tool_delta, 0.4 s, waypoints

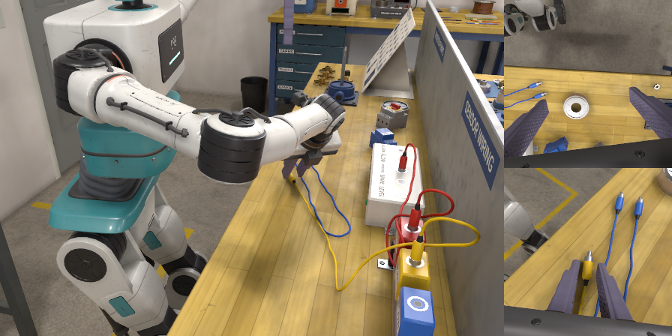R 102 516 935, -15 81 57, 97 0 26, 27. L 104 264 1299, 0 100 0, 7 0 100, 128. Base. Camera 548, 0 48 88, 100 0 0

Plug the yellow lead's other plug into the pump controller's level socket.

R496500514500500500500 L500500500
